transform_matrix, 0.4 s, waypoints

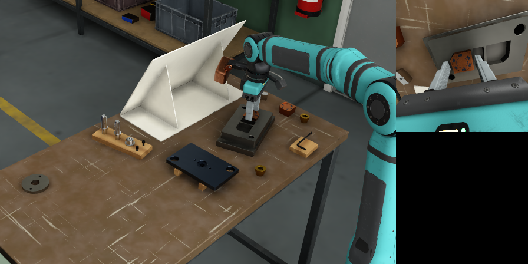R 593 -311 881, 0 0 -100, -18 98 0, 54. Camera -39 1036 1831, 43 -70 -58, -83 -56 6
matrix: -0.984 -0.178 -0.001 0.593 -0.178 0.984 -0.002 -0.311 0.001 -0.002 -1.000 0.881; gripper: 0.054

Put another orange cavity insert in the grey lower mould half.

matrix: -0.998 -0.059 -0.002 0.571 -0.059 0.998 0.000 -0.376 0.002 0.000 -1.000 0.895; gripper: 0.059
